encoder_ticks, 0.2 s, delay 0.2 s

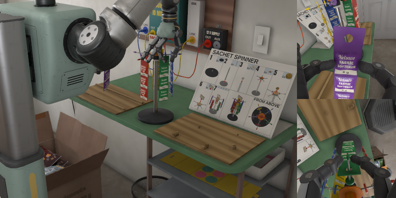R joints 138 17 -128 103 -58 39 10, 517 -96 292, 1 0 -100, -95 31 -1, 13, tips 0 -16 145, 23 103 129, 0 15 146, -23 102 129. L joints 85 91 -114 124 -5 32 133, 453 208 207, 34 -90 -27, -92 -26 -30, 38, tips 0 29 129, 23 -87 141, 0 -27 131, -23 -78 145. Torso joints 746. Base. Camera -553 -1020 682, 67 65 -37, 70 -72 0
3617,2236,587,3221,1388,2491,2166,13,0,-16,145,23,103,129,0,15,146,-23,102,129,3019,3082,756,3454,1987,2407,3557,38,0,29,129,23,-87,141,0,-27,131,-23,-78,145,746,0,0,2048

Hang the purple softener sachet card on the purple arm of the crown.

3618,2236,587,3223,1387,2490,2167,12,0,-15,145,23,102,129,0,14,146,-23,102,129,3004,2967,632,3493,2272,2346,3791,24,0,24,127,23,-87,141,0,-17,127,-23,-78,145,745,0,0,2048
